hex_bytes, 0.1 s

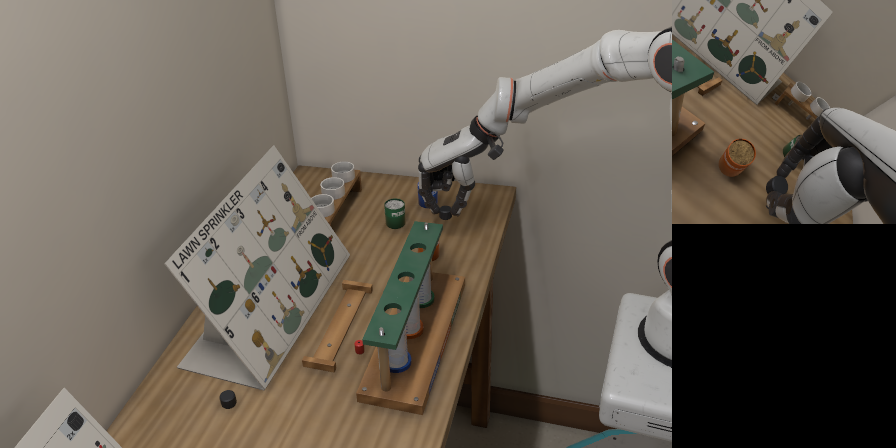R 149 961 1422, 0 100 1, -95 0 30, 10, tips 21 44 176, 22 87 178, 9 62 95, -13 57 84, -30 57 76. Base. Camera 1046, -5 57 82, 100 9 0

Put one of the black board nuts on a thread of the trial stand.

80D7FF6D0800800800FFF8008008008008008008018027ED8008008007F980C7E6800800800
